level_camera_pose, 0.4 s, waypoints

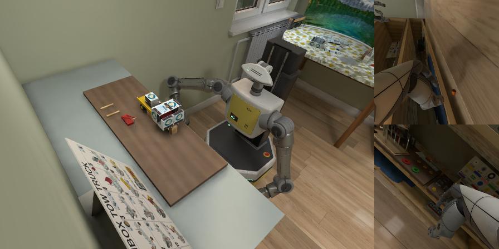R -50 1235 983, 0 100 0, -64 0 -76, 37, tips 13 14 134, 16 88 135, 6 47 80, -11 43 71. L 235 1464 534, -50 58 -64, 80 4 -60, 14, tips 15 -30 134, 16 -72 136, 7 -47 80, -10 -44 71. Base. Camera 1535, 5 70 71, 100 -7 0
R487809496500600500436500424037t500500500i500500500m500500500r500500500 L559866384450558436580504440014t500500500i500500500m500500500r500500500 B500500500

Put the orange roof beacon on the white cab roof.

R487809496500600500436500424038i500501500 L553877379450558436580503441015
